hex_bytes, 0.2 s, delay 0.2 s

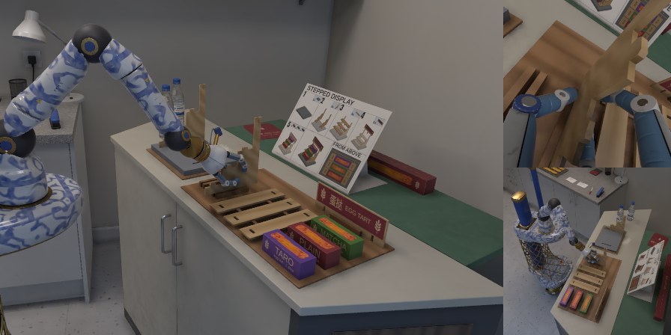R -11 601 1356, 67 59 45, 56 0 -83, 29, tips 0 -23 146, 19 11 146, -20 12 146. Base. Camera 675, 2 39 92, 100 -6 0

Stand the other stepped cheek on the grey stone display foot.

800800800800800800E228008218007E17F080081D7EA801800800800
